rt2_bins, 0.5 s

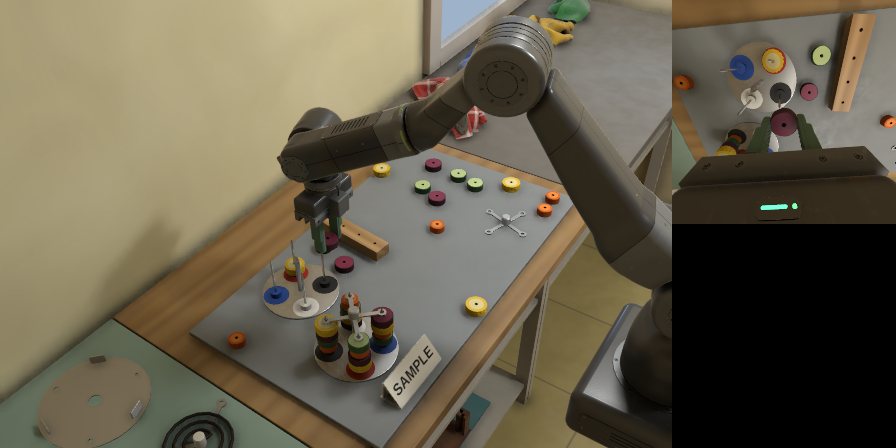R 655 109 134, -1 0 -100, 1 -100 0, 36. Base. Camera -3 862 983, 50 -59 -63, -79 -60 -6

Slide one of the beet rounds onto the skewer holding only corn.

0 186 138 125 128 128 128 186 128 128 128
